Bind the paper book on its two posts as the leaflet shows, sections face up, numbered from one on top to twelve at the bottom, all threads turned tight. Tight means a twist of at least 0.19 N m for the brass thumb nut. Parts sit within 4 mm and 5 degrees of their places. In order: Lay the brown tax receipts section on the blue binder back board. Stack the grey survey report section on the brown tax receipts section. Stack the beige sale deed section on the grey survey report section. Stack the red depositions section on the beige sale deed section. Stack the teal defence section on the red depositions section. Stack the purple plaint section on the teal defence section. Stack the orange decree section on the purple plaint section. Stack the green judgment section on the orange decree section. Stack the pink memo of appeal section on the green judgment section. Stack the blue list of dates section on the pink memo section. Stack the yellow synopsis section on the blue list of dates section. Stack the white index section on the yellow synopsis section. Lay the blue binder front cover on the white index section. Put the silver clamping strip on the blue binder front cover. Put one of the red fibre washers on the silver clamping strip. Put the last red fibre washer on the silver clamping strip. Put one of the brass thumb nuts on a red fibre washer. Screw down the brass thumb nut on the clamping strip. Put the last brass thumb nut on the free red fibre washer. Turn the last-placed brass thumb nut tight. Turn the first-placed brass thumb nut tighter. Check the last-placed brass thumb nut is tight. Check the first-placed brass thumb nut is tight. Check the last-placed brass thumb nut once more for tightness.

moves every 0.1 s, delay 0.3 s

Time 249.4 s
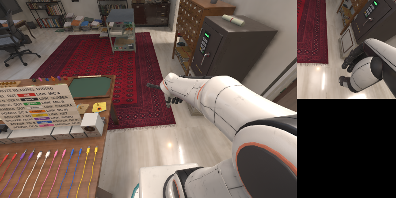C547 R536648380500600500543500590023t521544676i530589678m505589678r483590672l461592655e539532258

B535500500
B539500500
B543500500
B546500500
B549500500
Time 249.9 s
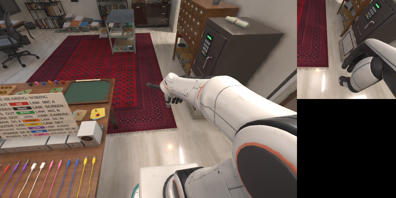C547 R536648380500600500543500590023t521544676i530589678m505589678r483590672l461592655e539532257

B553500500
B556500500
B557500500
B561500500
B564500500
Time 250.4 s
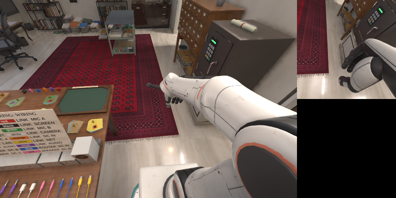C547 R536648380500600500543500590023t521544676i530589678m505589678r483590672l461592655e539532256

B565500500
B567500500
B569500500
B571500500
B573500500
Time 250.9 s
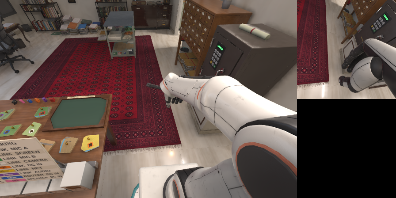C547 R536648380500600500543500590023t521544676i530589678m505589678r483590672l461592655e539532255

B573500500
B574500500
B575500501
B574500501
B576500500
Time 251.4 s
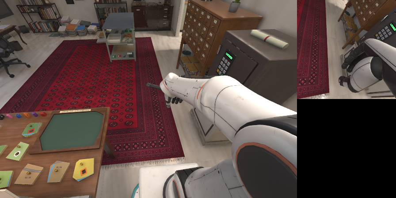C547 R536648380500600500543500590023t521544676i530589678m505589678r483590672l461592655e539532255

B575500500
B575500500
B574500500
B574500500
B572500500
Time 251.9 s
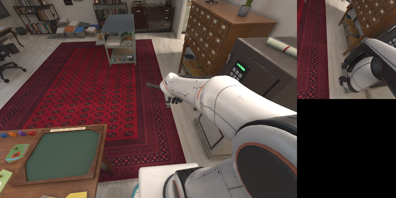C547 R536648380500600500543500590023t521544676i530589678m505589678r483590672l461592655e539532255

B571500500
B574500500
B572500500
B567500500
B561500501
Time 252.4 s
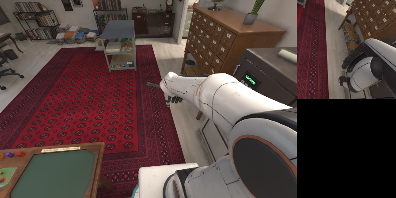C546 R535646386499600502543499590023t521544676i530589678m505589678r483590672l461592655e538533266

B558500501
B557500500
B555500500
B553500500
B549500500
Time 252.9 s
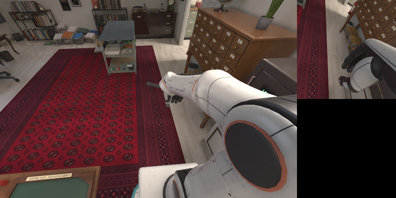C546 R535648386500600500543500590023t521544676i530589678m505589678r483590672l461592655e538533269

B547500500
B544500500
B540500500
B536500500
B534500498
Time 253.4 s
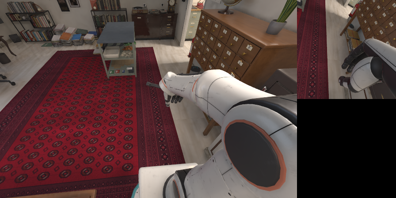C546 R535648386500600500543500590023t521544676i530589678m505589678r483590672l461592655e538533269

B535500500
B529500501
B520500501
B514500500
B510500500
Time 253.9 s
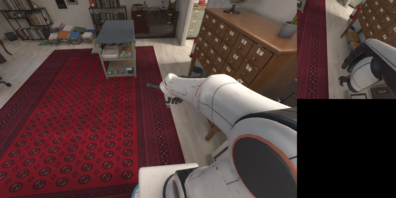C547 R536649380500600500543500590023t521544676i530589678m505589678r483590672l461592655e539534258

B506500500
B502500500
B501500502
B504500507
B510500513
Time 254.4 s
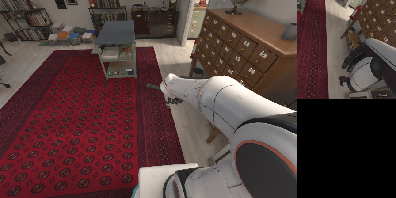C547 R536649380500600500543500590023t521544676i530589678m505589678r483590672l461592655e539534259

B515500520
B520500526
B525501533
B529501539
B533501545
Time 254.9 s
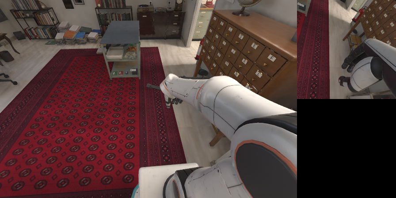C547 R536649380499600500543500590023t521544676i530589678m505589678r483590672l461592655e539534259

B538502551
B542503556
B545503560
B548503565
B551503570
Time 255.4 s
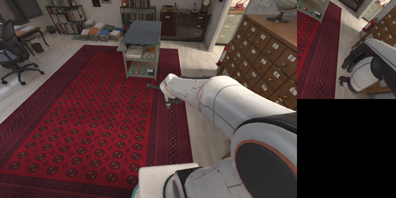C547 R536649380500600500543500590023t521544676i530589678m505589678r483590672l461592655e539534257

B554503573
B556504575
B557504577
B559504580
B561505583
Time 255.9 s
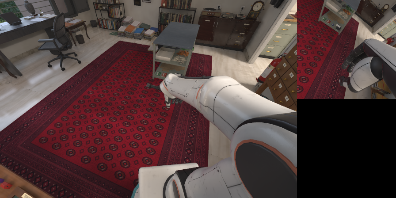C547 R536649380500600500543500590023t521544676i530589678m505589678r483590672l461592655e539534257

B562505584
B562505585
B562505584
B561505583
B561504582
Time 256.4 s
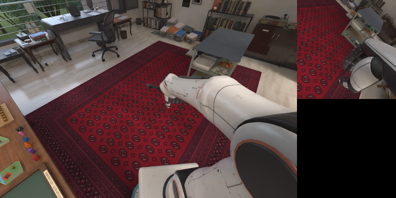C547 R536649380500600500543500590023t521544676i530589678m505589678r483590672l461592655e539534256

B559504580
B557504577
B556504575
B553504572
B549503568
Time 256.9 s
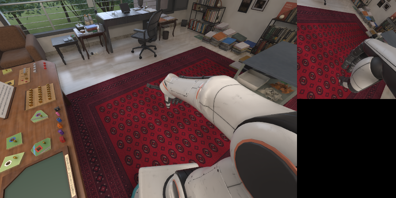C547 R536649380500600500543501590023t521544676i530589678m505589678r483590672l461592655e539534256

B547503564
B545502560
B540502553
B536502549
B531501543
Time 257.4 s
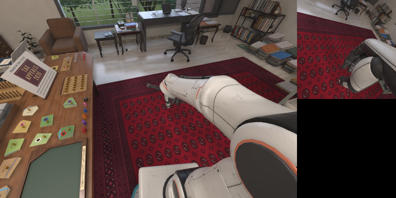C547 R536649380500600500543500590023t521544676i530589678m505589678r483590672l461592655e539534257

B527501537
B523501531
B519500525
B513500518
B508500512
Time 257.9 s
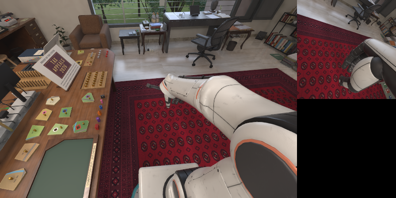C547 R536649380500600500543500590023t521544676i530589678m505589678r483590672l461592655e539534258

B504500505
B503499501
B505498502
B509497504
B513496505
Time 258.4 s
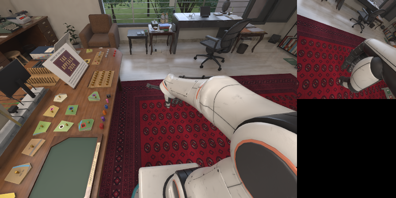C547 R536649380500600500543500590023t521544676i530589678m505589678r483590672l461592655e539534259

B518495507
B522493509
B526492510
B529491512
B533489514
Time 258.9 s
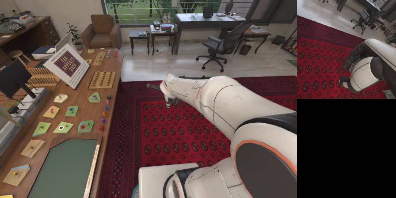C547 R536649380500600500543500590023t521544676i530589678m505589678r483590672l461592655e539534258

B536488515
B540488517
B544487518
B547486519
B550484521
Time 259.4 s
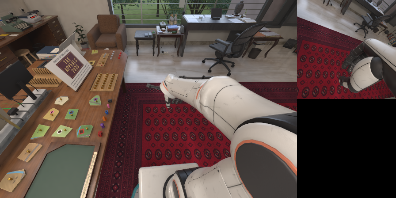C547 R536649380500600500543500590023t521544676i530589678m505589678r483590672l461592655e538534257

B553483522
B555483522
B558483524
B561482526
B563481526
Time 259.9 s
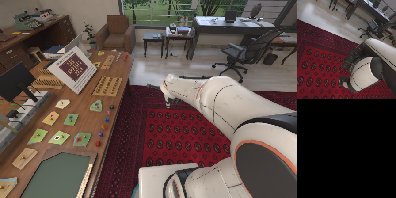C547 R536649380500600500543500590023t521544676i530589678m505589678r483590672l461592655e538534256

B564481526
B565480527
B568480528
B569480528
B571479529
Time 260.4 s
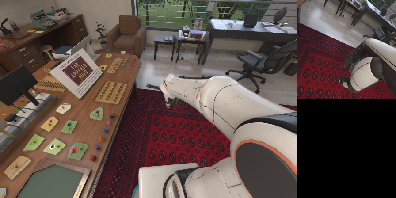C547 R536649380500600500543500590023t521544676i530589678m505589678r483590672l461592655e538534256

B572478530
B571479529
B571479530
B571479529
B573479530
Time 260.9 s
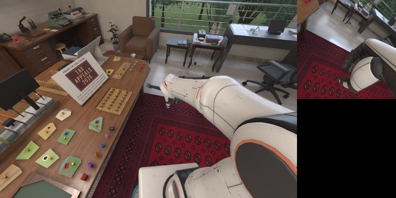C547 R536649380499600500543500590023t521544676i530589678m505589678r483590672l461592655e537534256

B572479529
B570479529
B570479529
B569479529
B567479528
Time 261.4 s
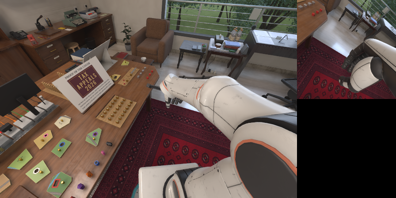C547 R536649380500600500543500590023t521544676i530589678m505589678r483590672l461592655e538534256

B565480527
B564481526
B562482525
B560482525
B558482524
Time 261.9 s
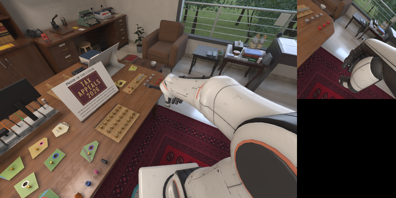C547 R536649380500600500543500590023t521544676i530589678m505589678r483590672l461592655e538534256

B553484522
B551485521
B548485520
B545486519
B543487518
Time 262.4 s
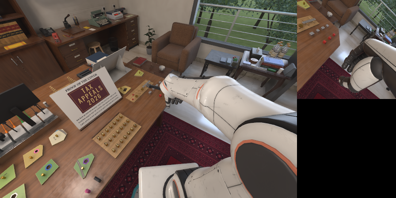C547 R536649380500600500543500590023t521544676i530589678m505589678r483590672l461592655e538534257

B539488516
B535489515
B531490513
B528491511
B524493510
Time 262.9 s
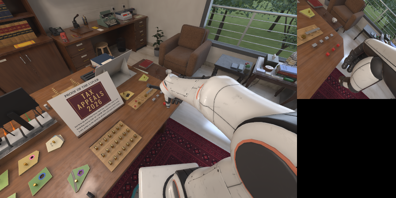C547 R536649380500600500543500590023t521544676i530589678m505589678r483590672l461592655e538534257

B520494508
B516495507
B512496505
B508497503
hold
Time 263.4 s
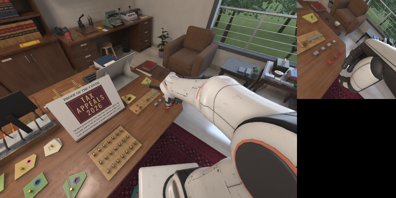C547 R536649380500600500543500590023t521544676i530589678m505589678r483590672l461592655e539534259

hold
hold
hold
hold
Rt500499500i500501500
